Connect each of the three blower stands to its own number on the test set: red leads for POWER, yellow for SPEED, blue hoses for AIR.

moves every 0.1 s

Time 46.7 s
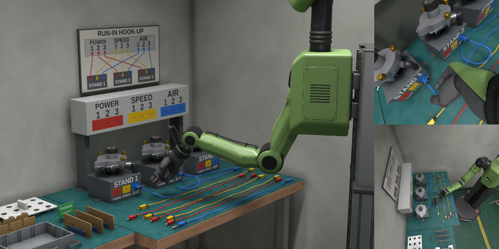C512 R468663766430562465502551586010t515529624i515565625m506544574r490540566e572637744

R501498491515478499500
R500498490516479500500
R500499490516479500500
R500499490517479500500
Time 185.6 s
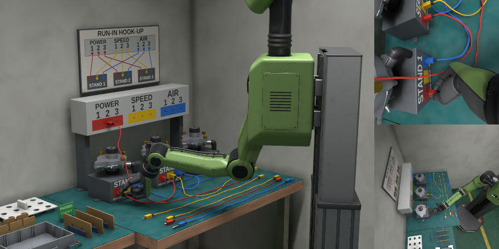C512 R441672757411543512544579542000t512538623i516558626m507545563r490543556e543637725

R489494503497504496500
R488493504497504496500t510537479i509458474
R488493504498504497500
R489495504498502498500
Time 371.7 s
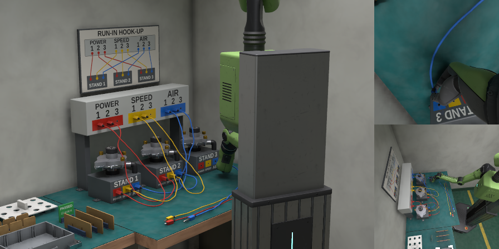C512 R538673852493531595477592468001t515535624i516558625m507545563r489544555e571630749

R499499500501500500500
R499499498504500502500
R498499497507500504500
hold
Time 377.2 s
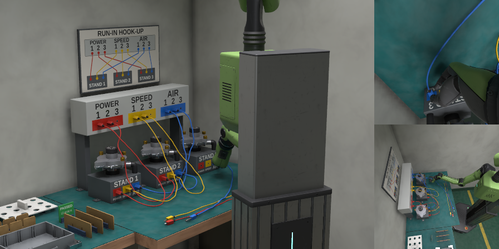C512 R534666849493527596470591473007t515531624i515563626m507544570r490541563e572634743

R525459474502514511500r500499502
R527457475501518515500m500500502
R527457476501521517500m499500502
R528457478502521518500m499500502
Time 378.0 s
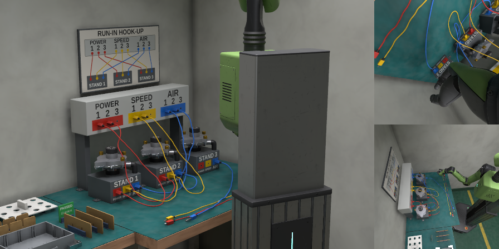C512 R558630827531528591426567505007t515531624i515563626m506543574r490540566e590639734

R532461485506520517500
R533467489506519517500
R532478494505519516500
R530494500504518516500
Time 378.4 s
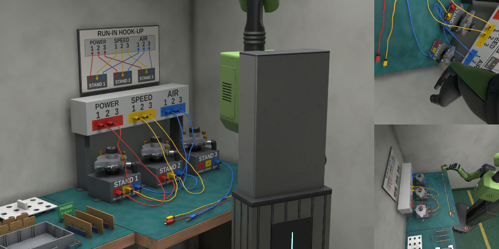C512 R574614821551533580416541536007t515531624i515563626m506543574r490540566e606634738

R525512506502516517500
R520529510500515519500
R515543511498514521500
R510552510497512522500
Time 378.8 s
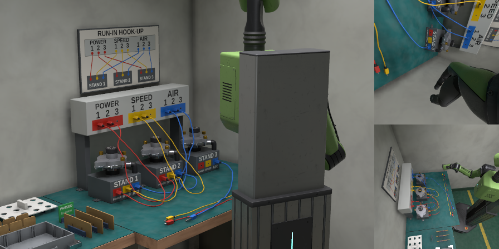C512 R583626824556549567419517556007t515531624i515563626m506543574r490540566e620631734

R507556507496511522500
R506557505496509519500
R505557504495507515500
R503552503496504509500
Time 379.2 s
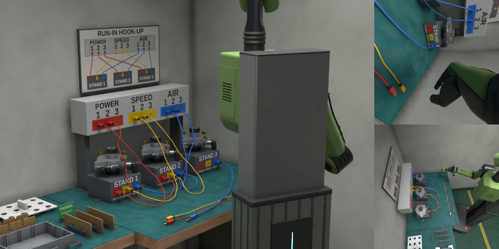C512 R586652826549568554426500567007t515531624i515563626m506543574r490540566e623632727

R501543502497501504500
R500533501497500502500
R499523500
R499514500
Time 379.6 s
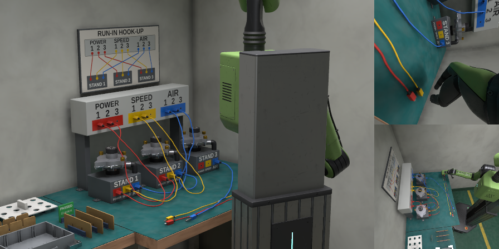C512 R587667827546573551426499568007t515531624i515563626m506543574r490540566e619634724

R500506499500499500500
hold
R499499499500500500500
hold
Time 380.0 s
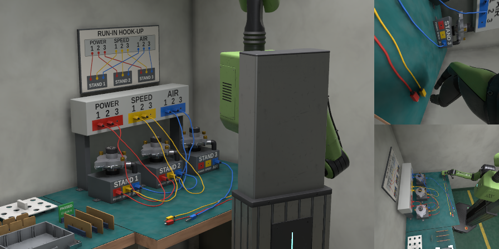C512 R587669827546573551426499567007t515531624i515563626m506543574r490540566e619635724

hold
R500503501
R500506502499501501500
R500511503498502502500
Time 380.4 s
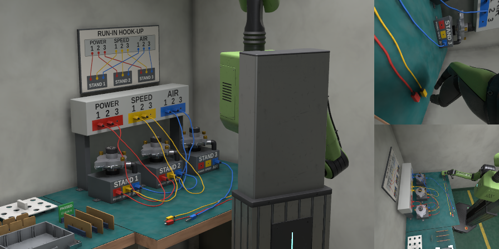C512 R587670827546573550426499568007t515531624i515563626m506543574r490540566e618635724

R500515505497503502500
R500516505497503502500
R501516504498502502500
R501513503
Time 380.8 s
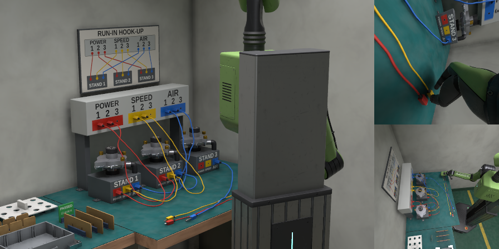C512 R587677829546576545429500571007t515531624i515563626m506543574r490540566e615636726

R501508502
Rt499500500
R500501500
hold
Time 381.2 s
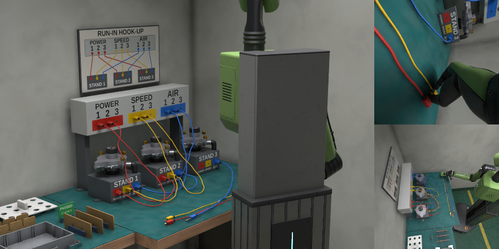C512 R587679830545577546429500571007t515531624i515563626m506543574r490540566e614636726

hold
Rt500504500i500495500
Ri501494500
Rt500505500i501494500
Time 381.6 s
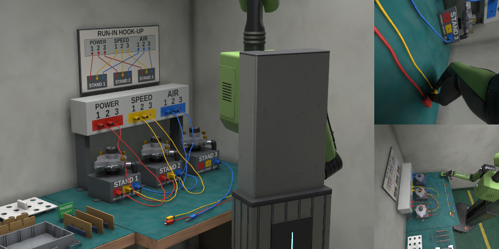C512 R587679830545577546429500571003t515533624i516559626m506543574r490540566e614636726

Rt500501500i500498499
Rt501510497i502488496m500500499r500500499
Rt503521492i504479491m501500497r500500497
Rt503528488i505473487
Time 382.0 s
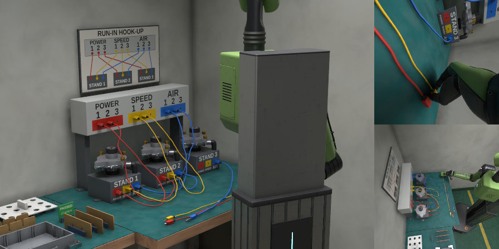C512 R587679830545576546429499571000t515535624i519557626m506543572r490540564e614636726

Rm500500497r500500497
R500501499t504526488i502472486m500500497r500500497
R499494499t506526489m500500497
R498486498m500500497r500500497
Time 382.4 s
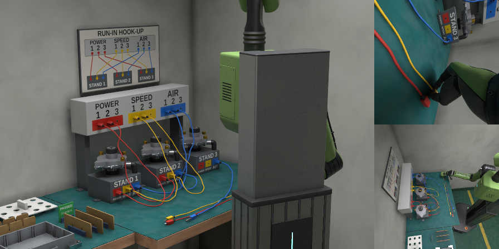C512 R587677829545577546429500571000t513536624i518557626m506543568r490540560e615636726

R497476495501500499500
R497468492501499498500t507526489m500500497r500501497
R498462487501495492500
R500459481500491485500i504473487m500500497r500501498
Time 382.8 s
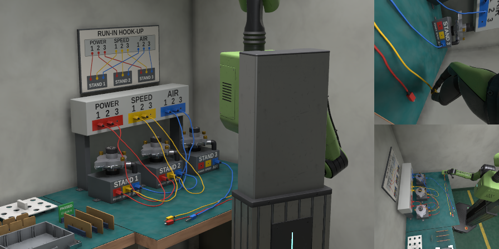C512 R586663825550571549426505567000t514536624i518557625m506543565r490541557e618635725

R500463476499488480500
R498470474497485478500
R492479477496484479500t506527488m500501499r500502499
R485486484496483481500
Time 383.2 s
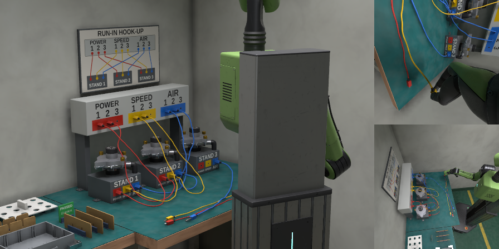C512 R584650815557557560418531548000t516536624i516557625m507544563r490543556e620635722

R479495493495482483500
R475502501495482485500
R472507508495482486500t502526488m500501500
R470510512496481487500
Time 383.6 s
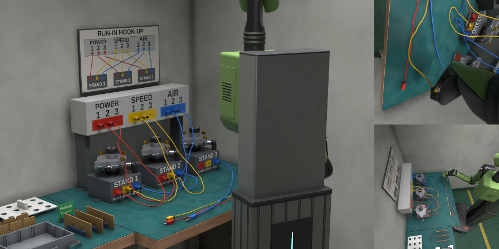C512 R573651816550548572418553522000t517536624i516557625m507545563r490544555e606640723

R469512515496479486500
R469513516496478485500
R469513517496478486500
R470514517497478486500
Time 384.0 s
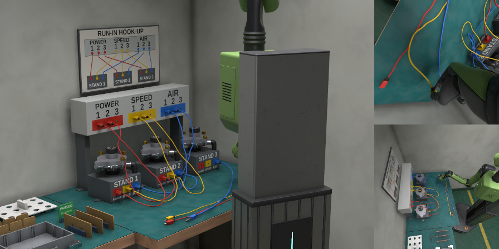C512 R559657824535543583429570493000t517536624i516557626m507545563r490544555e590641727

R471514517497477486500
R471514517498477486500
R471515518498476486500
R471516520498477487500
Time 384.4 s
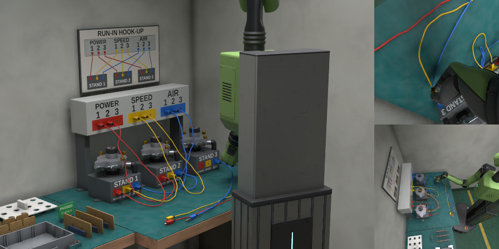C512 R545663832512541590453583469000t517536624i516557626m507545563r490544555e579639734

R468518523499479490500
R465519525499482493500
R469516523499489497500
R475511520
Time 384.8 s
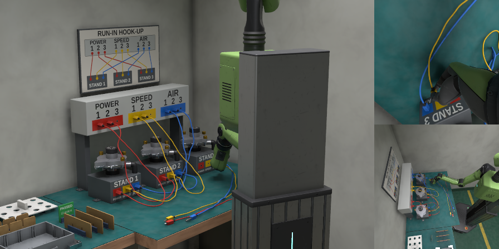C512 R531671843497541591468586460000t517536624i516557626m507545563r490544555e568633743

R483506514500499501500t501526489
R488501509500499501500
R493500504
hold
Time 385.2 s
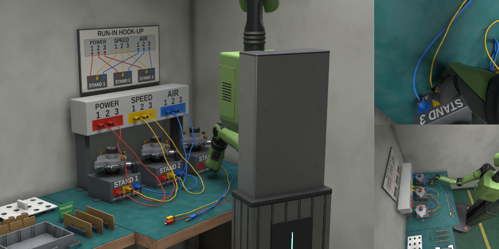C512 R527672846495541591468586459000t516536624i516557626m507545563r490544555e564629748

hold
hold
R499500500
R497500501499501501500
R496499503
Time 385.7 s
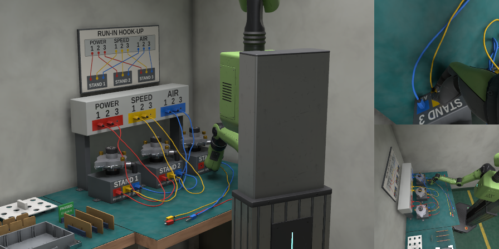C512 R526672846496542591467585459001t516536624i516557626m507545563r490544555e564628749

R496499503
R496500503
R496500503
hold
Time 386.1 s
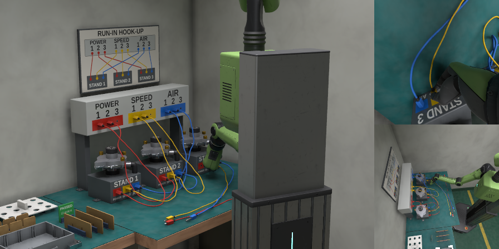C512 R525672847495542590467585459000t516536624i516557626m507545563r490544555e563627750

R499499502
hold
R499499502
R498499502t502530486i506468483
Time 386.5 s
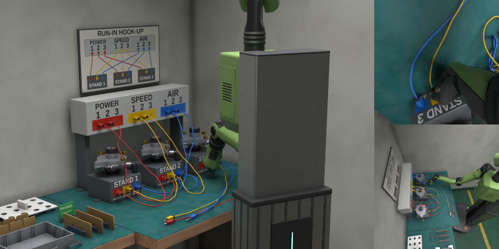C512 R525672848496543590467585459000t516536624i516557626m507545563r490544555e563627750

R495497506t503535482i508463478
R492495509500500501500t503536481i508463477
R491495510t504536481
R492495510
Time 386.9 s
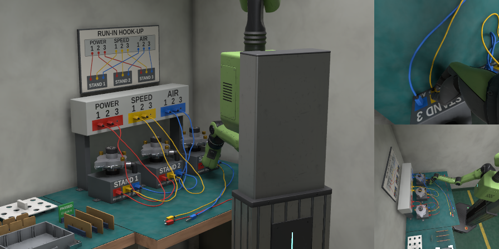C512 R523671849496544590466584458000t516537624i517557625m507545563r490544555e561625753

R491494510
R491494511
R490493511
R491492510
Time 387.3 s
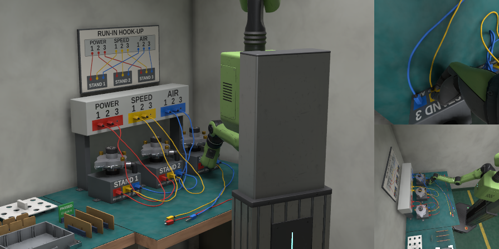C512 R522671850496545589466584457000t517537623i517558626m507545563r490544555e560623754

R492493510
R493494511
R492494511
R492494510
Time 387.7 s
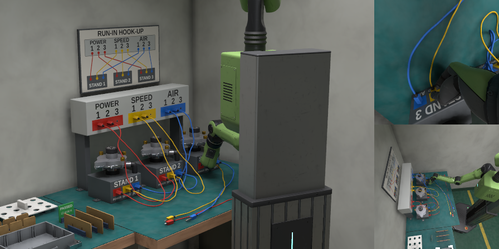C512 R522671850496545589466584457000t518538623i517559626m507545563r490544555e560623755

R495496507
R498499503
R500500501
R501501500
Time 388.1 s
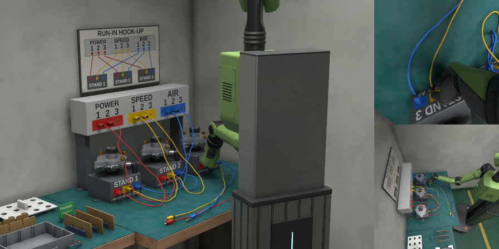C512 R522671850495543590466584458000t517538623i516559626m507545563r490544555e561624753

Rt504535481
R501500501
hold
R501500501500500500500
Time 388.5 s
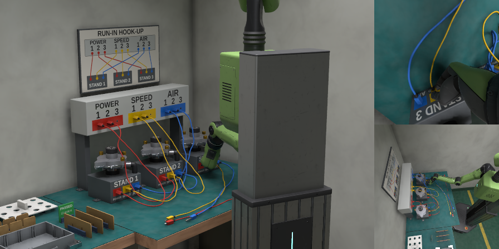C512 R523671850495543590466584458000t516538623i516559626m507545563r490544555e561625753

Rt503527487i506469485
Rt501510497i502489497
Rt500499500i500501500
Rt500498500i500502500
Rt501497499i500502499
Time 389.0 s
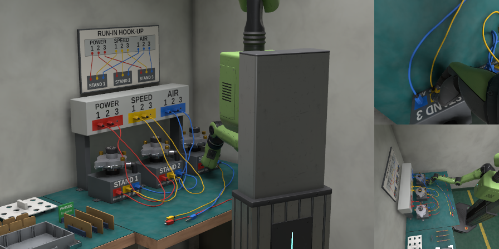C512 R523671850496543590466584459003t516536623i516562626m507545563r490544555e561625753

R500501500t501496500i500503500
Rt500495501i499503500m500498503r500498504
R499500500t499496501i499502500m500499504r500497506
R499499499t499497501m500500505r500498507
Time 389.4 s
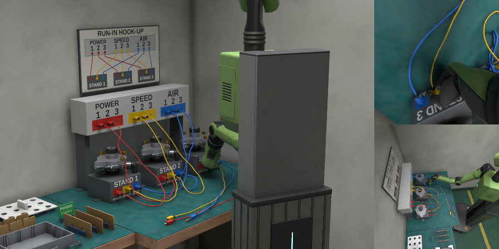C512 R523671850496543590466584459009t516531624i515565626m507544566r490541560e561625753

R499497495i500499500m500500504r500499506
R501496490m500498505
R503491485m500498504r500500502
R506486481500501501500m500499503r500500501
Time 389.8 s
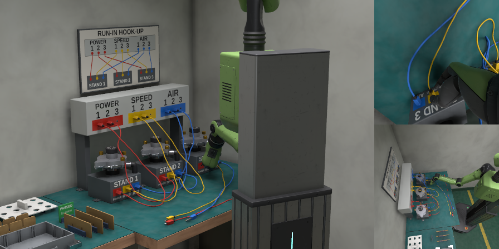C512 R524668845495543590466584458009t515529624i515564626m507542572r490541565e562628749

R513480479500507505500r500500501
R520476479500515509500m500501502
R524477483500520512500
R524481487500523514500
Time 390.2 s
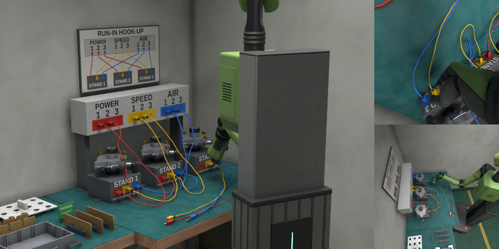C512 R533659836510543590445577469009t515529624i515564626m507543574r490540566e568634740

R524484489501524515500
R524486490502524516500
R525488491502523516500
R527489491503523516500
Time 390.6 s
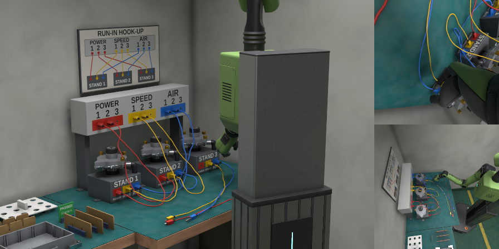C512 R544653831530547583421561495009t515529624i515564626m507543574r490540566e576638735

R529491491503523517500
R530493491503522517500
R531496490504521517500
R532499490504521518500
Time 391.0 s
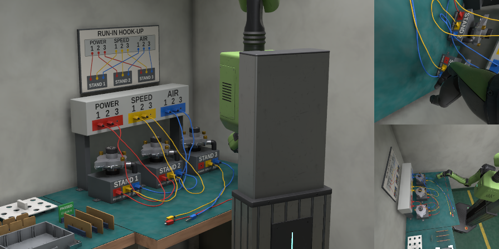C512 R558651827543553573411537526009t515529624i515564626m507543574r490540566e589640730

R532501490504520518500
R532503491504518518500
R531506491503516517500
R531509491502515517500
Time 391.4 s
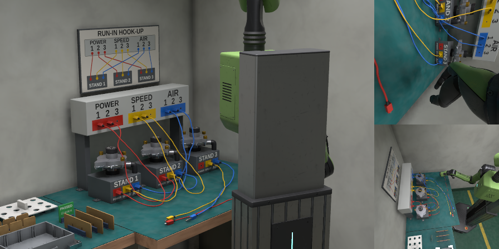C512 R572653822546562563414512550009t515529624i515564626m507543574r490540566e607639724

R532514490502513516500
R532518489501511514500
R528524491499507508500
R522527493498503502500
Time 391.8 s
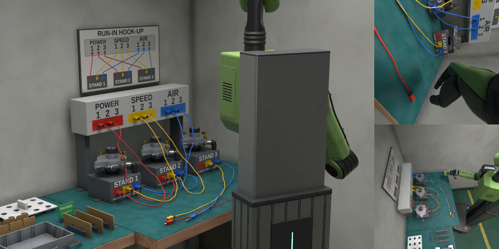C512 R584661818543570558421498561009t515529624i515564626m507543574r490540566e625633718

R513523496498501500500
R505517499499500500500
R501509500
hold
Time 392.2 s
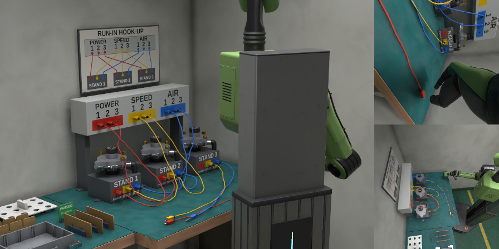C512 R588669817543571556421499562009t515529624i515564626m507543574r490540566e627632716

hold
R500503500499501500500
R500506501498502501500
R501511503497504503500
R502515504496506504500
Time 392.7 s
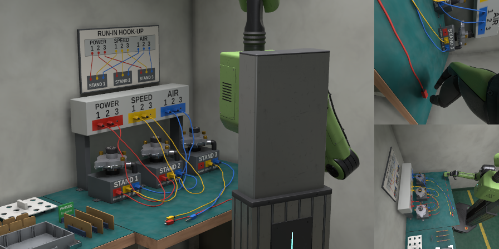C512 R588672818543573552423499564009t515529624i515564626m507543574r490540566e625633716

R502516505496506503500
R502516504497505502500
R501513502498502501500
R501507501
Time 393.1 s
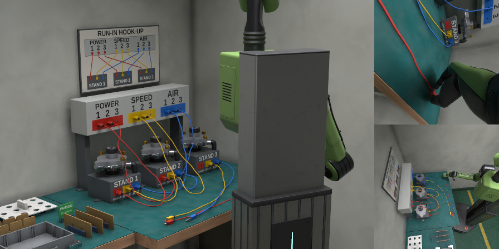C512 R589678819544577546428500569009t515529624i515564626m507543574r490540566e621635718

R501503501
hold
R499500500
hold
Rt500504500i501494500
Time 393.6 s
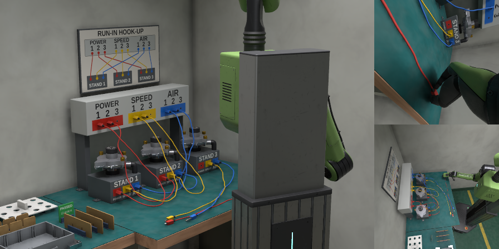C512 R589679820544577546428500569009t515530624i515564626m507543574r490540566e621635718

Rt500505500i501493500
Ri501493499
Rt500504500i501492499
Rt500505499i501493498
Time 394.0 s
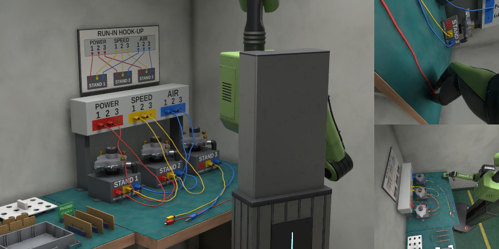C512 R589679820544577546428500569003t515533625i516558626m507543574r490540566e621635718

Rt501516494i502483493m500500498r500500498
Rt502525489i504476488m500500497r500500497
Rt502517494i503484494m500500497r500500497
Rt501512496i502488496m500500497r500500497
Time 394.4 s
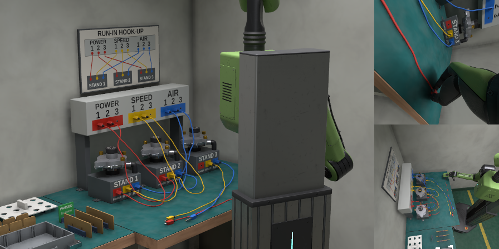C512 R589679820544577546428500569001t515534624i517557626m507543571r490541563e621635718

Rt502513496i502487495m500500497r500500497
R500499500t502512496i502487495m500500497r500500497
R499493499m500500497r500500497
R497486498m500500497r500501497
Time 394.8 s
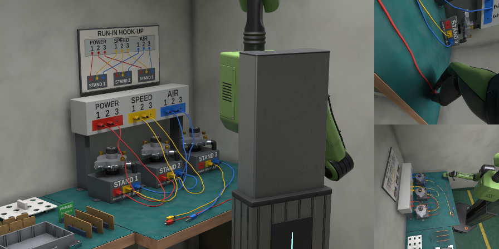C512 R589677819544577546428500569001t515534624i517557626m507543567r490541559e621635718

R494475497501500499500m500500497
R491466496502498497500
R484462497502493491500m500501498r500501498
R477462500501488485500
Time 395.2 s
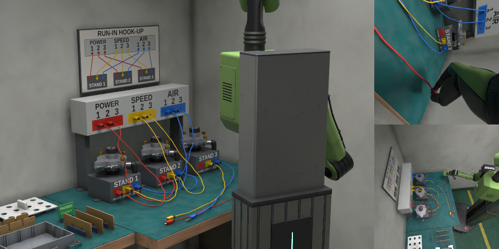C512 R583662818547572551423505564002t515534624i517556626m507544564r490542556e621635719

R473468502499486483500i501488496m500501498r500501499
R472475503498484482500
R471482504497483483500t502513496
R470487504496482483500t502514496i502486495
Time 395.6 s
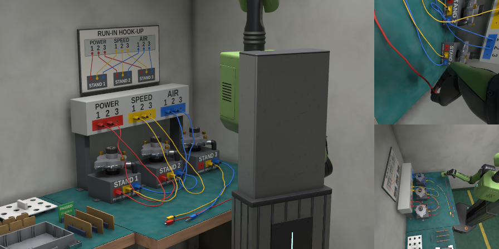C512 R571652820551560562414529542002t515534624i516557626m507545563r490543556e606639724

R468492505495480484500t503517494i503483493
R466496506495479484500t503519493i504481492
R466501506496477484500t503522491i504478490
R467506506496476485500t503524490i503476488
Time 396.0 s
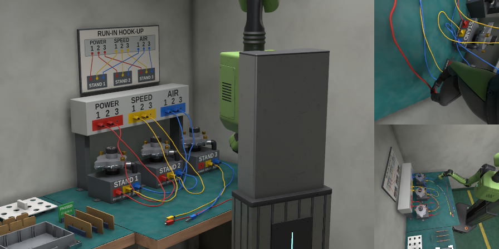C512 R558650822543554572414549515000t515535624i520556626m507545563r490543556e588640729

R468510505496476485500t505526489i501473486
R470512505496476485500
R471515506497475486500
R473517507498475486500i505474487
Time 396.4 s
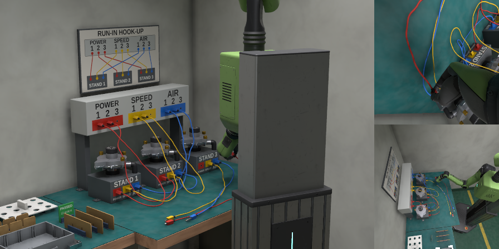C512 R542657825523549584431569478001t515535624i516556625m507545562r490543556e576639732

R474519508498475486500
R474520509499475487500
R471523512499476488500
R469524515499478490500
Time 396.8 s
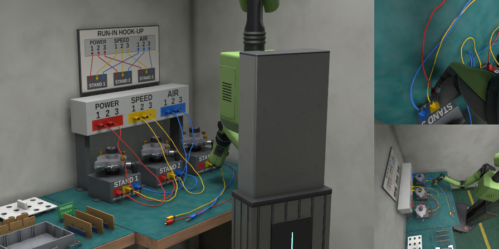C512 R530666831501548588458580456001t516535624i516556625m507545562r490543556e568636736

R470520518500486495500
R474514518500494500500
R481507515500498501500
R487503510
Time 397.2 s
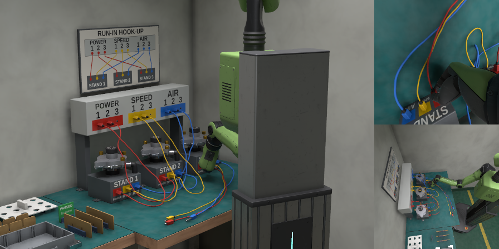C512 R520671837494548587464581453001t516535624i516556625m507545562r490543556e561630744

R493501504t504524490i505477489
Rt503516495i503485494r500501499
Rt502512496i502488496
hold
